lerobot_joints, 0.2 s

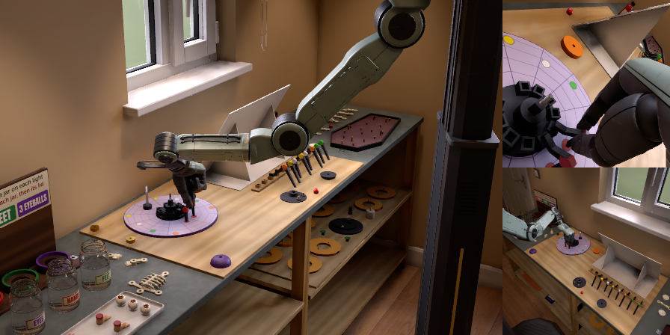R joints -2 36 53 -39 -104 96, 647 -108 67, -15 -3 -99, -19 -98 6, 0, tips 20 45 149, 22 67 150, 8 54 75, -13 52 67. Torso joints 689. Base. Camera 281 1857 979, 9 -92 -37, -100 -10 1
{"j1.pos": -2.2, "j2.pos": 35.6, "j3.pos": 53.0, "j4.pos": -38.7, "j5.pos": -103.9, "j6.pos": 96.3, "grip.pos": 0, "thumb_x.pos": 20.1, "thumb_y.pos": 45.2, "thumb_z.pos": 148.5, "index_x.pos": 22.2, "index_y.pos": 67.3, "index_z.pos": 150.1, "middle_x.pos": 8.5, "middle_y.pos": 53.9, "middle_z.pos": 75.4, "ring_x.pos": -13.4, "ring_y.pos": 51.7, "ring_z.pos": 67.2, "t1.pos": 688.6, "forward.pos": 0.0, "left.pos": 0.0, "turn_left.pos": 0.0}

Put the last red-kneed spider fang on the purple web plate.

{"j1.pos": -2.3, "j2.pos": 35.4, "j3.pos": 52.8, "j4.pos": -38.7, "j5.pos": -103.5, "j6.pos": 96.9, "grip.pos": 0, "thumb_x.pos": 21.9, "thumb_y.pos": 54.2, "thumb_z.pos": 145.6, "index_x.pos": 23.5, "index_y.pos": 58.0, "index_z.pos": 147.0, "middle_x.pos": 8.5, "middle_y.pos": 53.9, "middle_z.pos": 75.2, "ring_x.pos": -13.4, "ring_y.pos": 51.8, "ring_z.pos": 67.2, "t1.pos": 688.6, "forward.pos": 0.0, "left.pos": 0.0, "turn_left.pos": 0.0}
